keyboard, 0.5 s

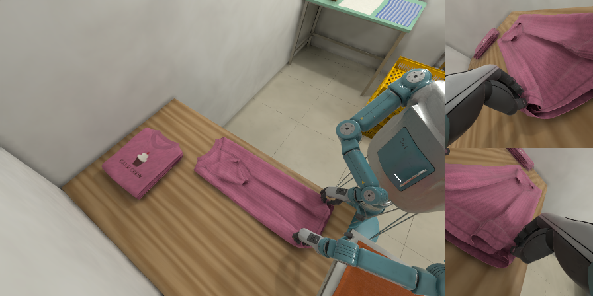R 477 1013 387, 0 100 0, -79 0 61, 1, tips 16 40 122, 20 56 124, 4 56 125. L 332 1015 213, 0 100 0, 79 0 -61, 1, tips 16 -40 123, 21 -55 125, 4 -56 124. Base. Camera 1864, 0 83 56, 100 0 0

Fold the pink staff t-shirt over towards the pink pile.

R> r9 w1 x1 index 0 -1 -1 L> a1 r9 w1 x1 thumb 0 -2 -1 index 0 1 -1 middle 0 1 0
